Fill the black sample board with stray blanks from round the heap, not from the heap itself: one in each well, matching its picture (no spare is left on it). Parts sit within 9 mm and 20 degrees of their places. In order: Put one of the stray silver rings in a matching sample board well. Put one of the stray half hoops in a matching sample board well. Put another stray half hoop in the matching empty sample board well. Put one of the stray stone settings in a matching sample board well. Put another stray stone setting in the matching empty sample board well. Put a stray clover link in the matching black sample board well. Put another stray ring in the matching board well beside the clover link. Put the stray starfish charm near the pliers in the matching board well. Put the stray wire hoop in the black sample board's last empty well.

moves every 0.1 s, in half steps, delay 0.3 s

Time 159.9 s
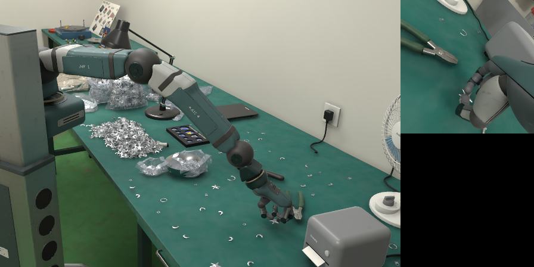C523 R560671509503600504593498463001t518534607i519556608m507544564e462568537

R468476599491474503500t500501499
R470476602491472503500m500500501
R470478602491472503500
R470478602491472502500
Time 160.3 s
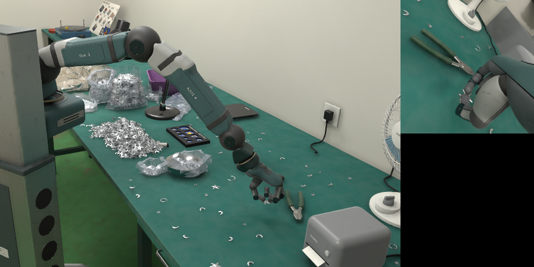C523 R555664527502600499597497478001t518534606i519556608m507544565e461554544

R470478602489470501500
R470476602489468501500
R468476601489468501500
R470478602489468501500
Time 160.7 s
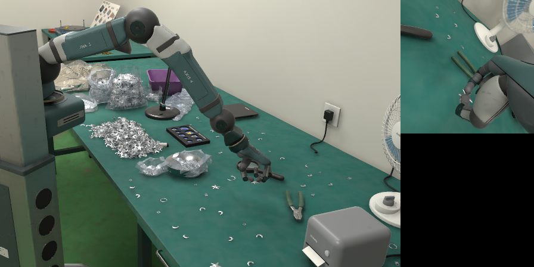C523 R548659547502600492600498499001t518534607i519556608m507544566e459543554

R470480602489468501500t499501499m500500501
R469484604489466501500
R467488603489466501500
R467492605488466498500
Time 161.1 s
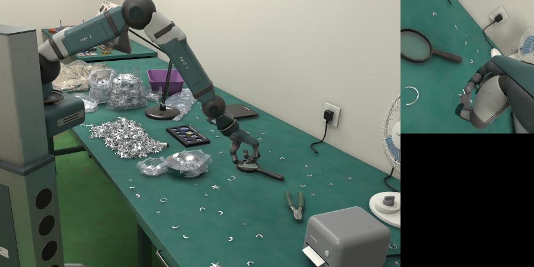C523 R542654568505599484597499523001t518534607i519556608m507544566e456535564

R467498605488464498500
R467500605488464498500
R467500605490466497500
R467498605490466497500
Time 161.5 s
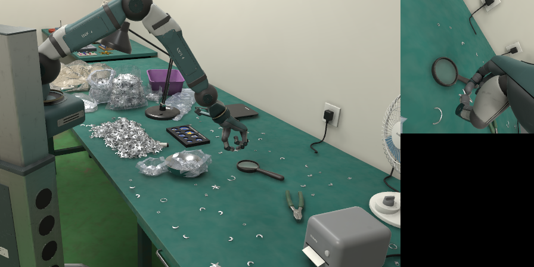C523 R535652588510597478589501546001t518534607i519556608m507544567e452531574

R467500605488464497500
R467500605488464497500
R465500604489464495500
R465500604491466495500
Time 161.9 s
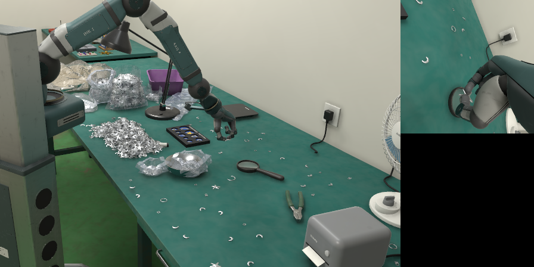C523 R529651610519594473574504567001t518534607i519556608m507544567e449529584

R465500604491466495500
R467500605491466495500
R465502604491466495500
R459506603492466493500
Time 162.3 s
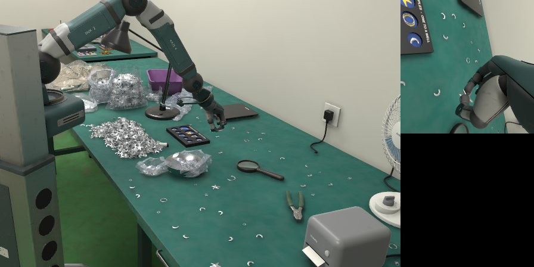C523 R523651628528592472557508582001t518534607i519556608m507544567e446530594

R451514596492466493500
R442526583493468494500
R433540572493470494500
R427550557493472494500
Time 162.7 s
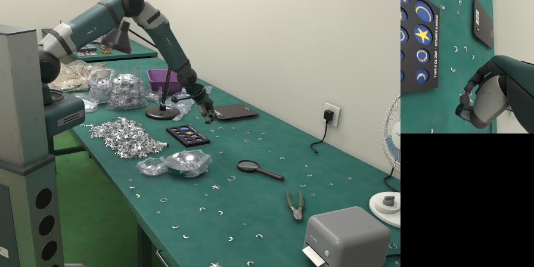C523 R515652652540588474532513594001t518534607i519556608m507544567e442533604

R428550547493474494500
R439542536493476494500
R456530529495480494500
R475518515497488497500
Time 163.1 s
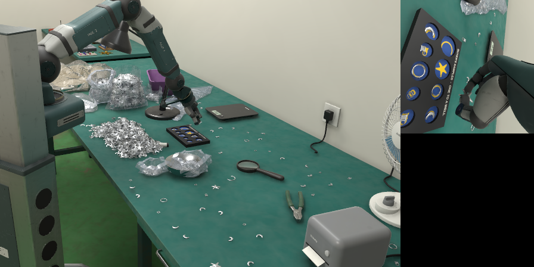C523 R501661666549584479512517598001t518534607i519556608m507544567e438537613

hold
hold
hold
R499506502500498500500
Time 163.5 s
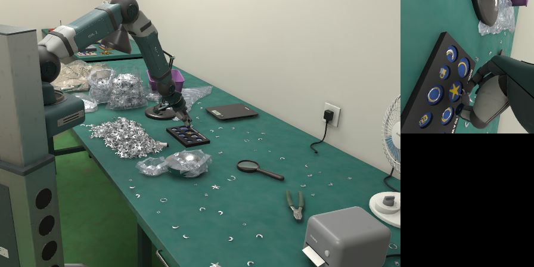C523 R494666670554582482501520598001t518534607i519556608m507544567e436540618

R498514501499498498500
R498516501499496498500
R498514499499496498500
R500508500
Ri500498499
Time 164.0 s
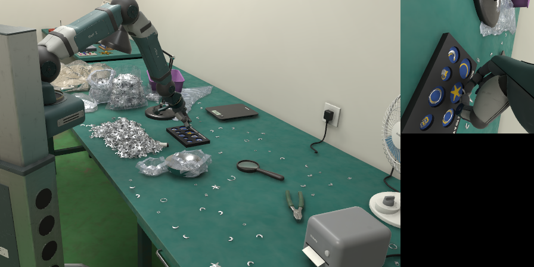C523 R494668671555582483500521598001t518534607i519556608m507544567e436542619

Ri500499500
Rt500499500i500501500
Rt500496500i500503500
Ri499504499
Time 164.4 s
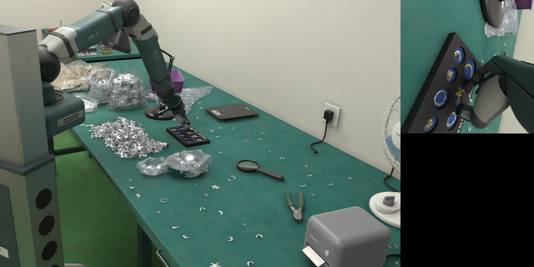C523 R494670671556581483499521598001t518534607i519556608m507544567e436543620

Rt500499500i499505500m500500502
Rt500501500m500500505
Rm499500505
Rt500501500m499500504
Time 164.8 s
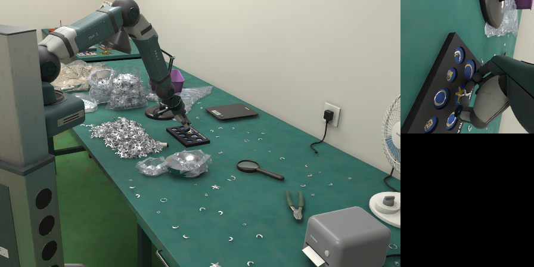C523 R494670671556581483499521598006t517531606i518559608m507544567e436543620

hold
Rm500500502
R500498500
R500494500
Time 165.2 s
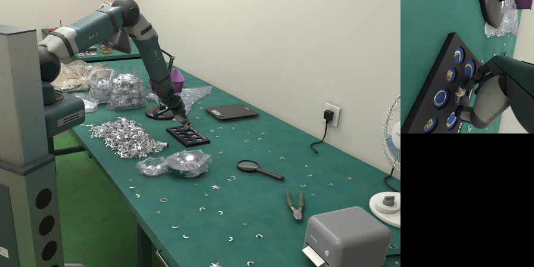C523 R494670671556581483499521598006t518532606i518562608m506544573e436543620

R501490498
R503488490500502500500
R508488479499506502500
R514486469503512505500
R516484461507520506500
